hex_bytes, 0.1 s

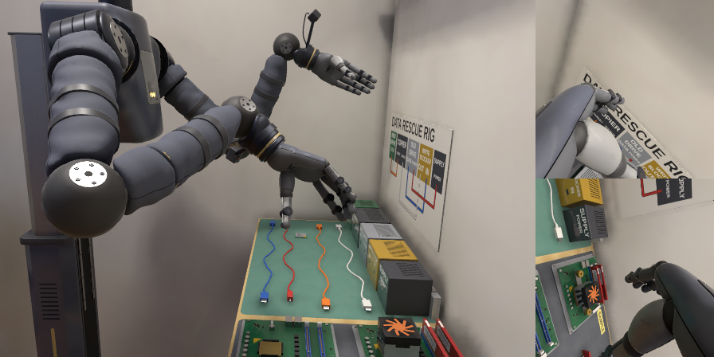R 88 225 688, 25 82 -51, 90 0 44, 96, tips 15 -12 123, 21 106 124, 4 106 125, -13 107 122, -28 104 102. L 251 -19 1131, 67 44 -60, -63 -10 -77, 96, tips 15 12 123, 21 -106 124, 4 -106 125, -13 -107 122, -28 -104 102. Base. Camera 466, 0 22 98, 100 -2 0

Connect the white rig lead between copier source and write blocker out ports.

8008008008008008000008008008008008008008008008008008008008008008008008008008008008000008008008007E68008008008DA7F380088D80D80081980D800800800
